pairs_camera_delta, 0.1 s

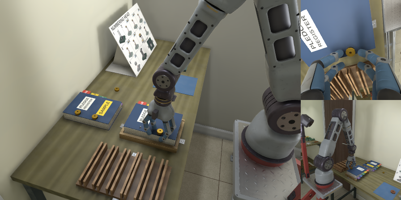R 28 123 884, -9 79 60, 83 40 -39, 35, tips 18 -26 147, 18 25 147, -18 25 146, -18 -25 147. Base. Camera 747, 5 -76 -65

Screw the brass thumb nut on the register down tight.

position x=+1 y=+0 z=+0 rotation rx=+0.1 ry=-2.2 rz=-1.8 grip=+1 thumb thumb_x=+0 thumb_y=+0 thumb_z=+0 index index_x=+0 index_y=+1 index_z=+0 middle middle_x=+0 middle_y=+0 middle_z=+0 ring ring_x=+0 ring_y=+0 ring_z=+0 | base forward=+0 left=+0 turn_left=+0.0
